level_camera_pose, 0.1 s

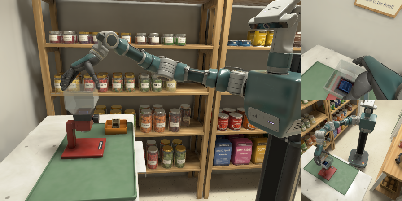R -265 196 780, 5 93 -36, -99 0 -12, 96, tips 16 -19 119, 21 111 122, 4 113 122, -13 113 118, -28 109 99. Base. Camera 470, 1 30 95, 100 -2 0
R434549445505593464401500488096t500500500i500500500m500500500r500500500l500500500 B500500500

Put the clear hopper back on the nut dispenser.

Rt500499499i500504498m500501499r500502499l500503498
